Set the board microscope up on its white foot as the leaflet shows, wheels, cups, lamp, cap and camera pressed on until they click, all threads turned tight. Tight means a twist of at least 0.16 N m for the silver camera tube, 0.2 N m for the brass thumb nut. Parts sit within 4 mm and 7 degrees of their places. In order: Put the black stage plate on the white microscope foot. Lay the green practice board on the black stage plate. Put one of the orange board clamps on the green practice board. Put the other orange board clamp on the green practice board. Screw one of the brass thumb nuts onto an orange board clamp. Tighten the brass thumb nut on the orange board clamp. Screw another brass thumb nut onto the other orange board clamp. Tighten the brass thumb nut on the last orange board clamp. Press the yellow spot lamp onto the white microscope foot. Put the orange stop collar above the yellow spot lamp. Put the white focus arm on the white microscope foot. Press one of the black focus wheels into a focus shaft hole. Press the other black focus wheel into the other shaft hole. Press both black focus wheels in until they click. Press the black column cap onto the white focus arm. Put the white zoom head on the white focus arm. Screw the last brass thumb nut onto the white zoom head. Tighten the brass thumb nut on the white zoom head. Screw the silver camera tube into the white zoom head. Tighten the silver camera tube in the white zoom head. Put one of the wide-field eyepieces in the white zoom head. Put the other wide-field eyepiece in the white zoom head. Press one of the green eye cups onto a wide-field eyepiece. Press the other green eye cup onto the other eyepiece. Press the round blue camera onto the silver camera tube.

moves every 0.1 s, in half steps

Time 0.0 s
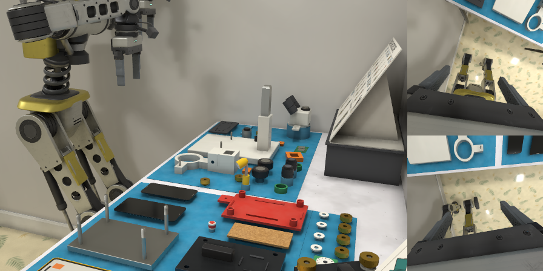C518 R446558561500600500479500402110e399515507 L448534638500600499479499402110e424445697

hold
R503496492
R509492483
R517482468
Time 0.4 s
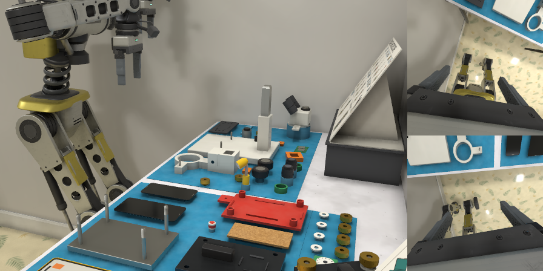C518 R447557559500600500479500402110e398514507 L448534638500600499479499402110e424445697

R526474451
R531470442
R532470438
R528472448
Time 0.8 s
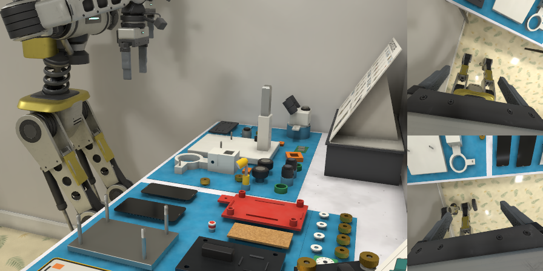C518 R453551547500600500479500402110e396513507 L448534638500600499479499402110e423445697

R520480463
R511490479
hold
hold
hold
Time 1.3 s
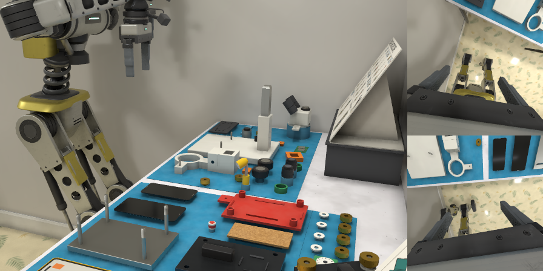C518 R455549543500600500479500402110e396513507 L448534638500600499479499402110e423445697

B500500498
B500500493
B500500487
B500500480
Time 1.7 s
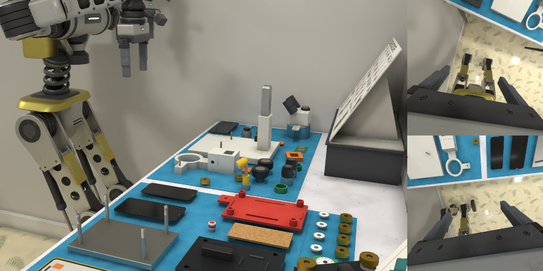C518 R453549541500600500477500403110e393513506 L448534636500600499477499403110e425445696

B500500473
B500500466
B500500460
R498500498 B500500454
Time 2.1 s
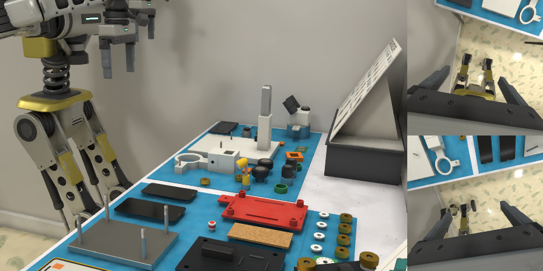C518 R442549534500600500467500406110e381513506 L448534629500600499467499406110e430445691

L500500498 B500500448
B500500443
B500500438
B500500433
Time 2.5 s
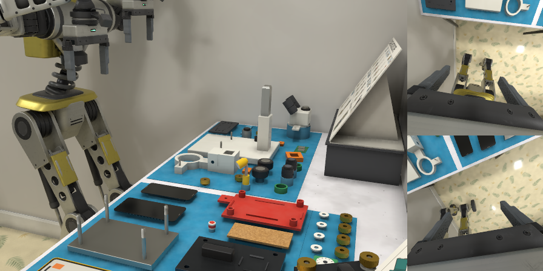C518 R426549525500600500453500412110e359513507 L446534618500600499453499412110e439446682

B500500429
B500500426
B500500422
B500500419
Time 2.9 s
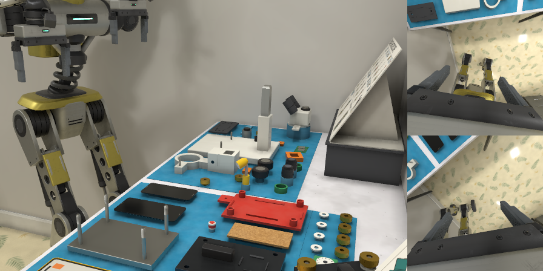C518 R397549517500600500432500426110e331513514 L439534602500600499433499426110e447446667

R498500500 B500500417
B500500416
B500500414
B500500413
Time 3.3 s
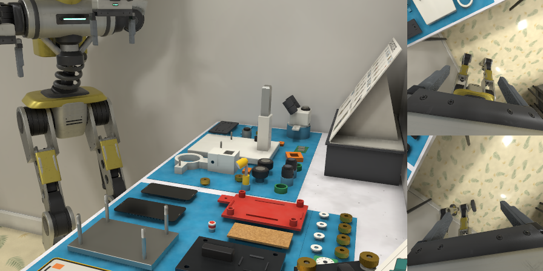C518 R367549516500600500416500445110e302513530 L429534588500600499416499445110e453446649

B500500413
B500500414
B500500415
B500500416
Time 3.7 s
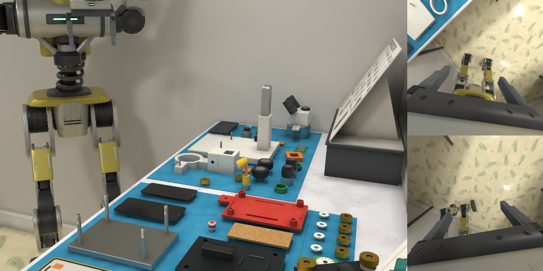C518 R336549523500600500405500468110e278513553 L415534576500600499405500468110e454446630

B500500418
B500500421
B500500425
B500500428
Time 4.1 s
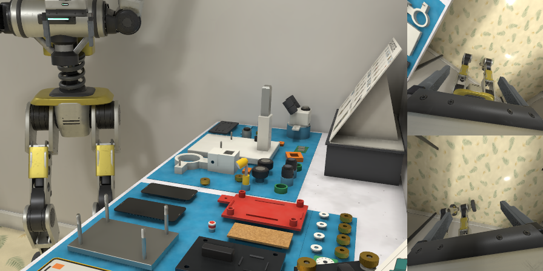C518 R311549535500600500400500491110e261513579 L400534569500600500400500491110e450446612

B500500432
B500500436
R502498500 B500500441
B500500446
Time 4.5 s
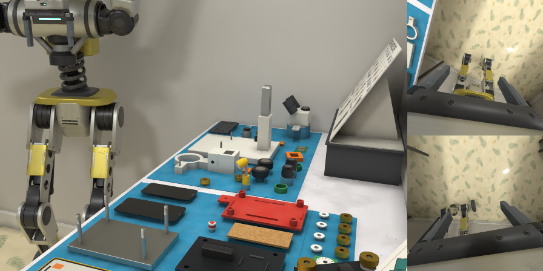C518 R294549549500600500400500510110e252513602 L387534567499600500400500510110e444446599

B500500452
B500500458
R500500498 B500500464
B500500471
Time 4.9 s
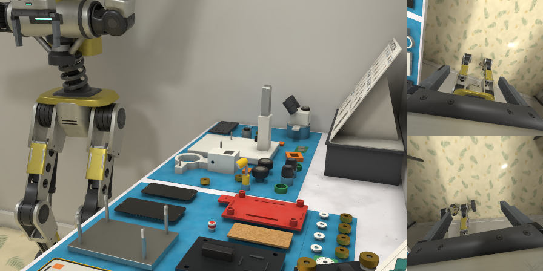C518 R284549560500600500402500522110e249513618 L379534566499600500402500522110e439446591

B500500478
L502500500 B500500484
R502500498 B500500491
hold
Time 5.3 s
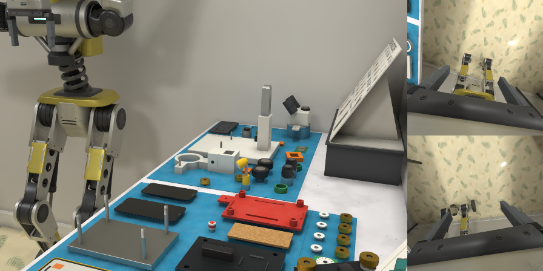C518 R281549564500600500403500526110e248513625 L376534566499600500403499525110e437446588

B503500505
B506500512
B510500520
B514500527
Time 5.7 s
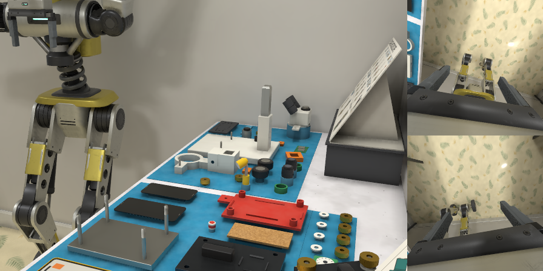C518 R284549557500600500402500521110e248513618 L379534563499600500402499521110e438445588

B517501535
R500502498 B520501541
L502500500 B523501547
L502500500 B527501553
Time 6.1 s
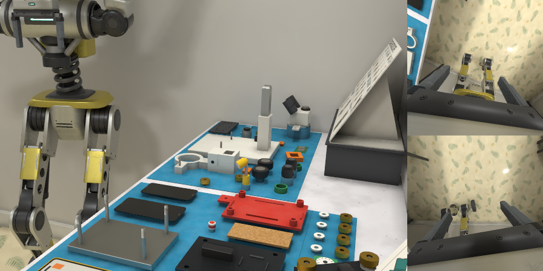C518 R293549536500600500400500509110e249513595 L386534555499600499400499509110e441446587

R500500498 B530502560
B532502565
B534502569
R502500500 B536502573
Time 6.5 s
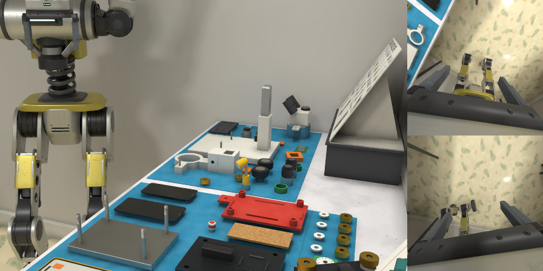C518 R312549508500600500401500489110e257513558 L400534545499600499401499489110e447446586

B538503577
B539503580
B541503583
B542503584
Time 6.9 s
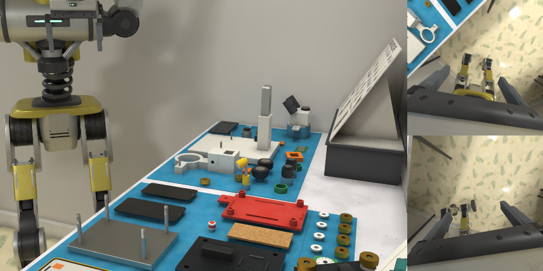C518 R338549482500600500405500469110e277513515 L416534536500600499405499469110e455446587

B542503585
B542504586
B542504586
B542503585
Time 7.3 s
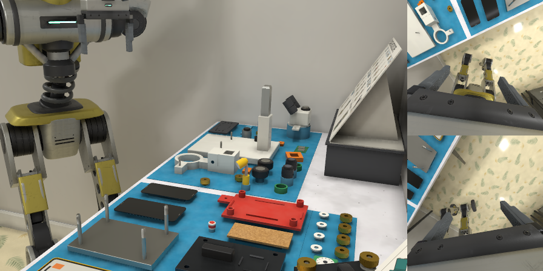C518 R381549457500600500418500443110e308513476 L441534531500600499418499443110e462446591

B541503584
B540503582
B539503579
B537503575
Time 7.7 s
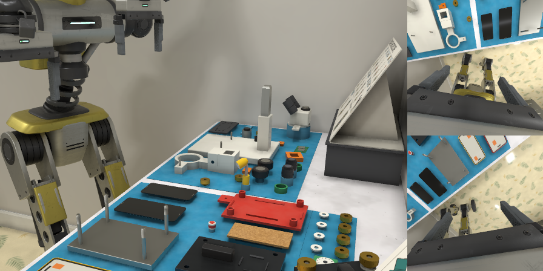C518 R421549446500600500434500425110e347513446 L462534532500600499434499425110e468446595

B535502571
B533502567
B531502562
B528502557
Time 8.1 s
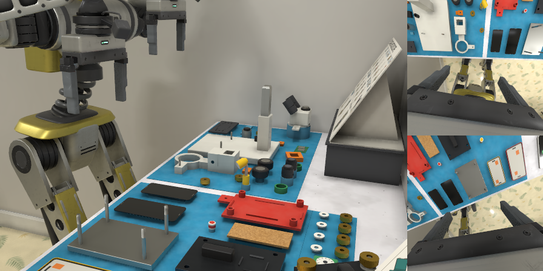C518 R451549444500600500448500415110e383513430 L476534536500600499448499415110e473446600

B525501551
R498498500 B522500544
B519500538
B515501531
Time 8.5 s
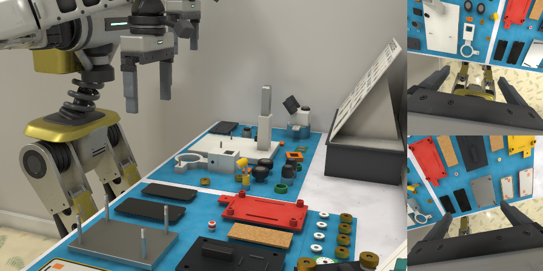C518 R477549447500600500461500408110e409513423 L488534541500600499461499408110e475446604

R498500500 L500500500 B512501524
B508500516
B504500509
L498500498
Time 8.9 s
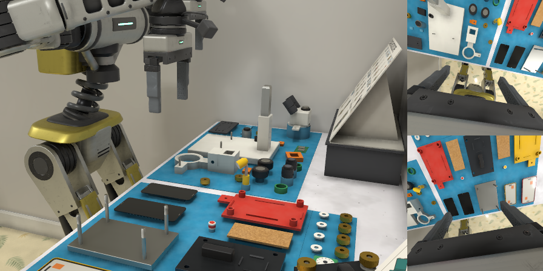C518 R484549448500600500465500406110e420513421 L491534543500600499465499406110e476446605

hold
hold
hold
hold
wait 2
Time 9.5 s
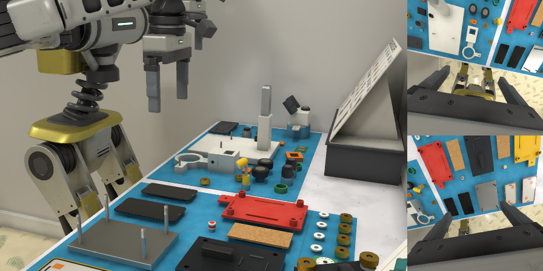C518 R484549448500600500465500406110e419513421 L491534543500600499465499406110e476446605

L500500500500502502500
L500502502500506502500e517506507
L502504502499510504500e533512511
L502506502499514506500e544520517
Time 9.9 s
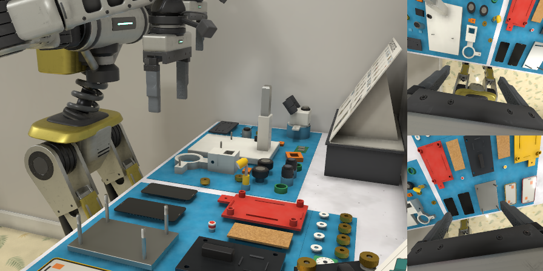C518 R484549448500600500465500406110e420513421 L491535543498600499460498408110e479447606

L503508505499516508500e554528520
L509510505497518510500e563536526
L515512506495520509500e570544531
L519514507493520507500e574556535
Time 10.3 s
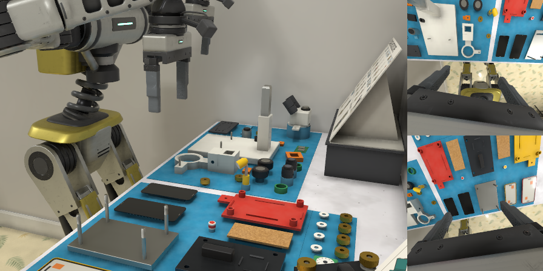C518 R484549448500600500465500406110e420513421 L493537544491600497448493415110e492454612

L527516508491518507500e575566540
L535520511491514507500e572576545
L544526517489512504500e566586548
L551532522490508502500e555594553
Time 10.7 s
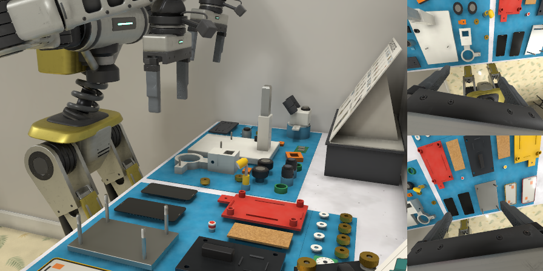C518 R484549448500600500465500406110e419513421 L500541547487599492440485421110e507470621

L556536529490502500500e542596557
L561540536492496497500e530598559
L564546544495492495500e517596559
L565552554499488496500e503588561
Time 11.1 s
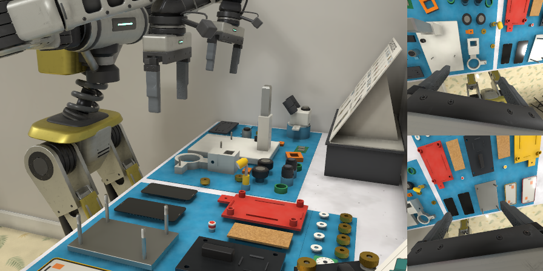C518 R484549448500600500465500406110e420513421 L513550554488598486441481421110e514491634

L563554564501484494500e491582559
L558556571505482493500e484578554
L549554576509482493500e476564551
L543550579511482494500e471550546
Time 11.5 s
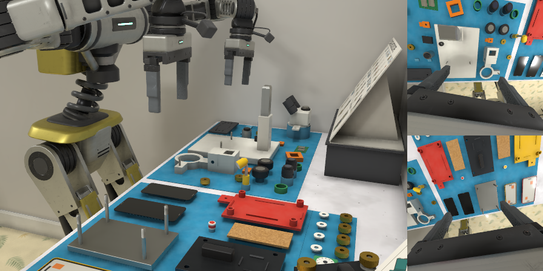C518 R484549448500600500465500406110e419513421 L526563571495599488452487413110e511507646

L535544576511482494500e470540540
L527538573511484494500e471536534
L521532564513486496500e473522530
L512524552511490496500e478516523
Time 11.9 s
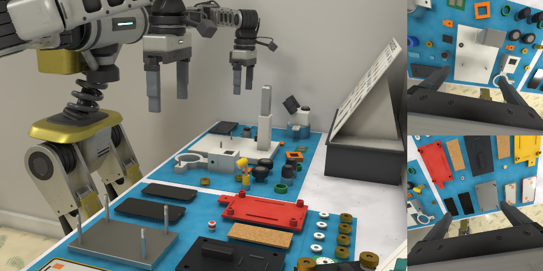C518 R484549448500600500465500406110e420513421 L532570586499600496462496408110e504514654

L508516538509492497500
L503508521
L503504509
hold
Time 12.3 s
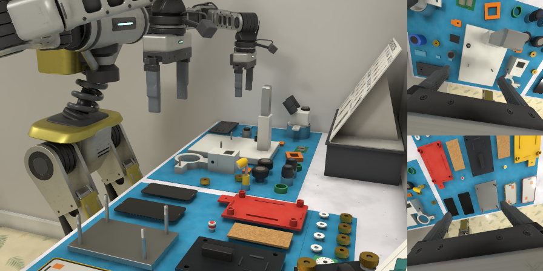C518 R484549448500600500465500406110e420513421 L532572590500600499464499407110e502516656

hold
hold
L497484508500502500474
L495472519500506500500
L489486543500518500500
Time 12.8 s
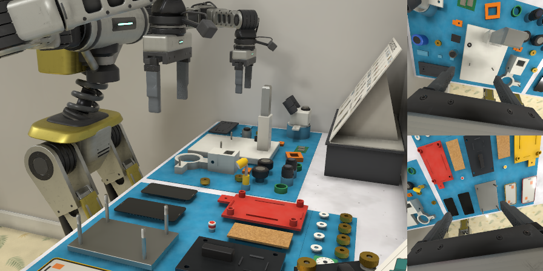C518 R484549448500600500465500406110e420513421 L532569592500600499463499407084e500515657

L484510564500534500500
L482538580502558500500
L481558584502578500500
L481572584500588500500
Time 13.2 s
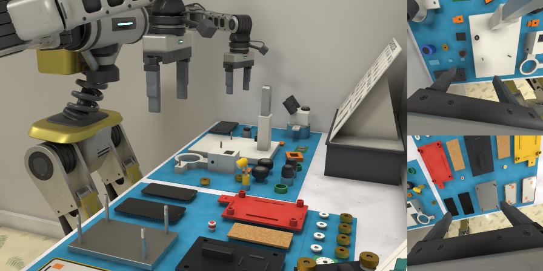C518 R484549448500600500465500406110e420513421 L528576607500600500430500428084e487517666

L482576582500592500500
L482578582500594500500
L482578580502594500500
L481572584500590500500
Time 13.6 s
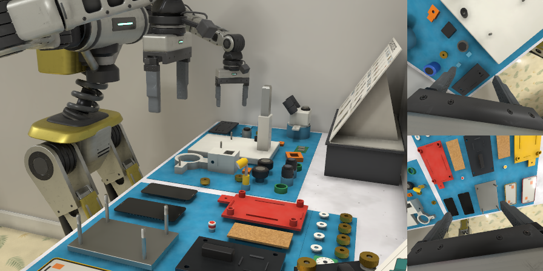C518 R484549448500600500465500406110e420513421 L525590623500600500402500479084e474516671

L481566586500582500500e455494514
L482554582500560498500e458498510
L485544571500538498500
L491540545
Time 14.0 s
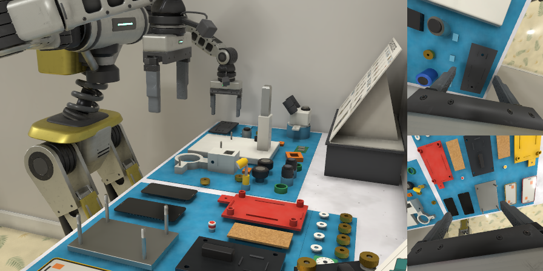C518 R484549448500600500465500406110e420513421 L520605642500600500405500532084e465515673

L495538521
L499524506
hold
hold
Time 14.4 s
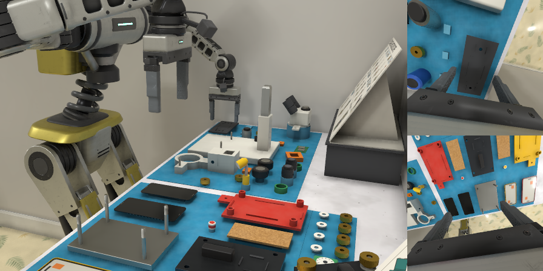C518 R484549448500600500465500406110e420513421 L520610645500600500406500534084e467515673

L500500500500502500500
hold
hold
L500510500
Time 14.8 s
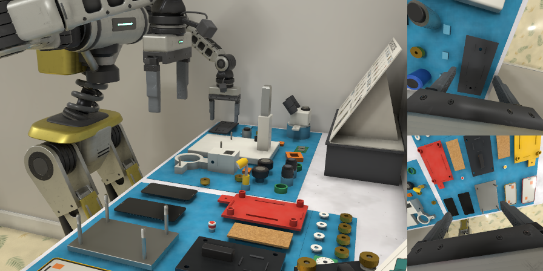C518 R484549448500600500465500406110e420513421 L520610645500600500406500535084e467515673

L502522502
L502528502
L502526500
L500520500
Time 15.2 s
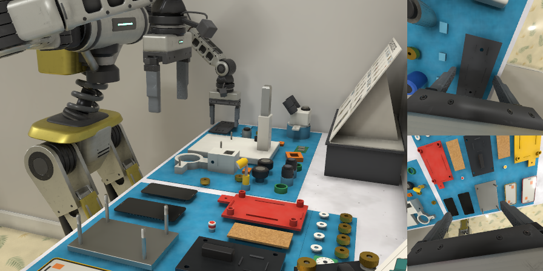C518 R484549448500600500465500406110e420513421 L520615645500600500406500535084e470516672

L500512500500500500480
hold
hold
L500500500
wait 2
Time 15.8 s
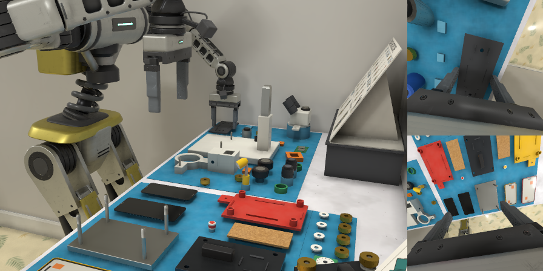C518 R484549448500600500465500406110e420513421 L520616645500600500406500535071e471516672

L500478500
L501454494
L501434470500500500500
L498430443
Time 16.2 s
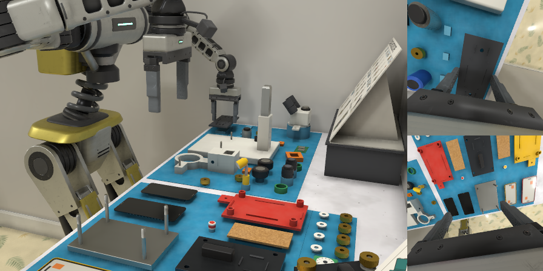C518 R484549448500600500465500406110e420513421 L520608643500600500406500535071e467515673

L500444409
L499466385
L498484368
L496492364
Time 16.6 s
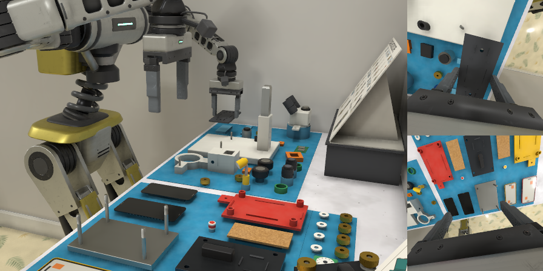C518 R484549448500600500465500406110e420513421 L520600620500600501406500535071e477517670

L498496364
L498498368e611524436
L497506386e600516430
L498514409
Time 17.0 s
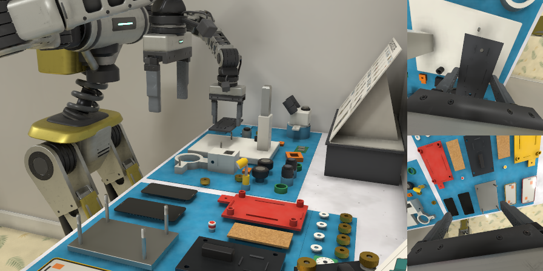C518 R484549448500600500465500406110e420513421 L519600593500600501406500535071e499522658

L498526445
L500530476
L501522494
hold
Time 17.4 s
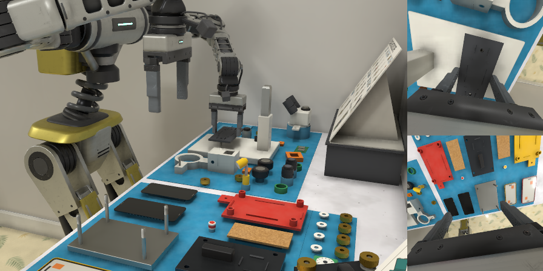C518 R484549448500600500465500406110e420513421 L519605585500600500406500535071e506525651

L500500502
hold
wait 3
L500500500
L500504500
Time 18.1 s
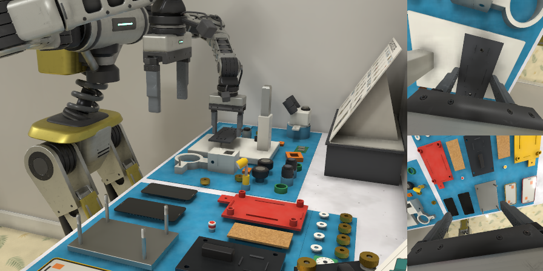C518 R484549448500600500465500406110e420513421 L519605585500600500406500535071e506525651

L500508500
L500510500
L500510500
L500510500
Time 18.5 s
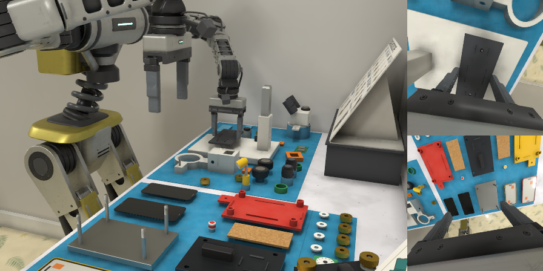C518 R484549448500600500465500406110e420513421 L519608585500600500406500535071e506526651

L498510500
L498510500
L500510500
L502510500
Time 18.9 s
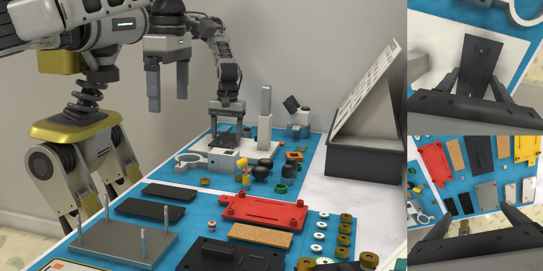C518 R484549448500600500465500406110e420513421 L519610585500600500406500535071e507527650

L500510500
L500510498
L500512500
L500508500
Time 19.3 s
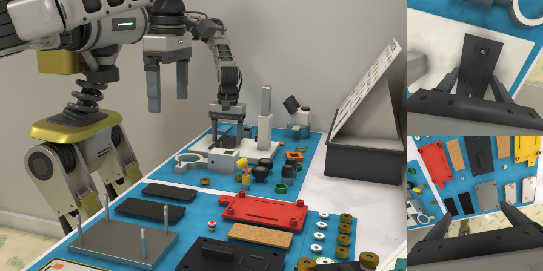C518 R484549448500600500465500406110e420513421 L519612585500600500406500535071e507528649

hold
L500500500
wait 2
L500502500500500500511
hold
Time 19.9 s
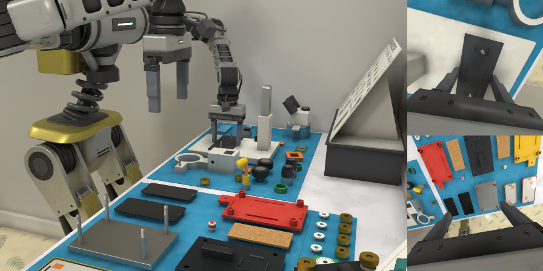C518 R484549448500600500465500406110e420513421 L519613585500600500406500535071e507528649

hold
hold
L500488500
L502472500
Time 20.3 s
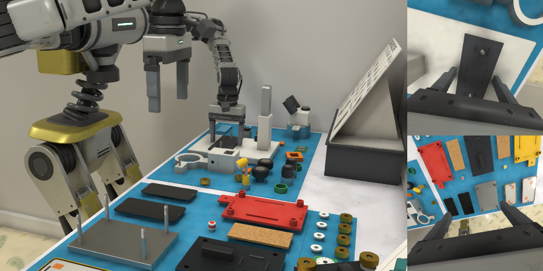C518 R484549448500600500465500406110e420513421 L519612585500600500406500535082e507528649

L516462504500496500500
L535464509500490500500
L558472519500476500473
L574484531500454500500
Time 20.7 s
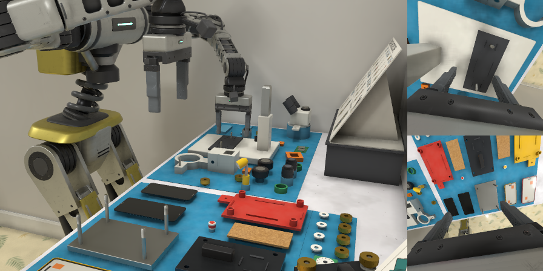C518 R484549448500600500465500406110e420513421 L526605587500600500404500527082e506525651

L588490546500436500500
L595490555500422500500
L602486550500416498500e509490491
L608486534500414498500
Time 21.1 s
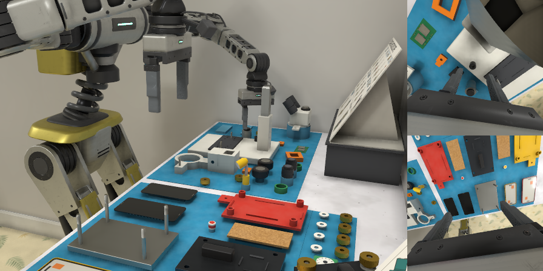C518 R484549448500600500465500406110e420513421 L546603598500600500404500473055e505523652

L612488509500414498500
L610492484502414500500
L604500467502420500500
L593512461500430500500
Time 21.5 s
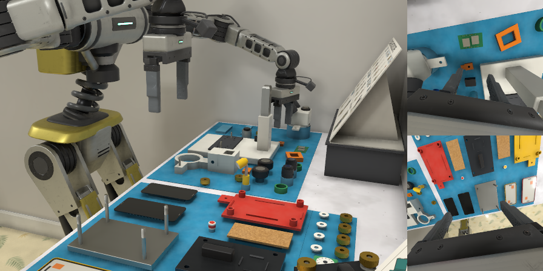C518 R484549448500600500465500406110e419513421 L569601596500600500438500422055e516525639

L576530467500446498500
L558550478500468498500
L538558490500486498500
L519550497500496498500e510522463
